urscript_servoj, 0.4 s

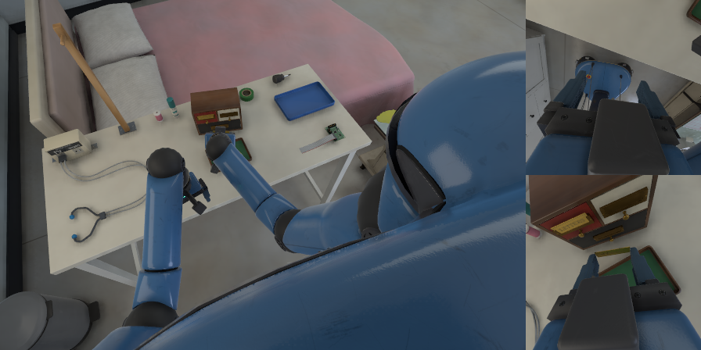R joints -5 14 77 -27 -50 48, 671 -247 64, 67 -30 -68, -50 -86 -12, 59. L joints -33 18 94 0 -112 33, 459 -35 117, 0 0 -100, 0 -100 0, 94. Torso joints 708. Camera 85 -37 836, 41 -28 -87, -56 -83 0
servoj([-0.0799, 0.2440, 1.3383, -0.4749, -0.8747, 0.8372]) # right
rq_move(94) # right
servoj([-0.5834, 0.3099, 1.6399, -0.0002, -1.9502, 0.5838]) # left
rq_move(0) # left
set_torso([0.708])

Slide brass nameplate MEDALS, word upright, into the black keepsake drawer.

servoj([-0.0963, 0.3073, 1.1368, -0.8095, -0.7161, 0.9364]) # right
rq_move(104) # right
servoj([-0.5835, 0.3093, 1.6409, -0.0002, -1.9503, 0.5840]) # left
